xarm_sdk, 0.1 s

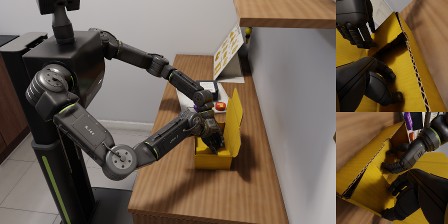R 598 -45 79, 54 -26 -80, 21 96 -18, 35, tips 7 11 105, 17 59 105, 3 58 105, -10 54 102, -23 56 92. L 581 68 15, 7 3 -100, -43 90 -1, 30, tips 13 -19 104, 18 -62 105, 4 -61 105, -11 -61 102, -23 -62 91. Base. Camera 526 -858 801, -12 82 -56, 99 13 -2
right.set_servo_cartesian([598.0, -44.8, 79.4, -167.4, 35.2, 175.2])
right.set_gripper_position(370)
right.move_thumb(6.9, 10.9, 104.7)
right.move_index(17.2, 59.3, 104.6)
right.move_middle(3.1, 57.9, 105.0)
right.move_ring(-10.0, 54.2, 102.4)
right.move_little(-22.7, 56.2, 92.0)
left.set_servo_cartesian([580.9, 68.0, 15.2, -179.6, 4.5, -154.4])
left.set_gripper_position(313)
left.move_thumb(12.8, -19.0, 104.4)
left.move_index(17.7, -61.8, 105.0)
left.move_middle(3.8, -60.7, 105.0)
left.move_ring(-11.0, -60.7, 102.1)
left.move_little(-23.1, -62.2, 91.2)
base.move(0.0, 0.0, 0.0)

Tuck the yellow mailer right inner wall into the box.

right.set_servo_cartesian([599.8, -47.4, 82.1, -179.7, 29.9, 169.6])
right.set_gripper_position(205)
right.move_thumb(12.2, 20.9, 103.8)
right.move_index(17.3, 59.6, 104.6)
right.move_middle(3.2, 57.3, 105.1)
right.move_little(-22.6, 56.2, 92.0)
left.set_servo_cartesian([579.3, 67.6, -1.1, -179.3, 4.3, -154.6])
left.set_gripper_position(158)
left.move_thumb(16.8, -28.0, 103.4)
left.move_index(17.8, -60.0, 104.6)
left.move_ring(-11.0, -60.8, 102.0)
left.move_little(-23.1, -62.4, 91.2)
base.move(0.0, -0.1, 0.0)
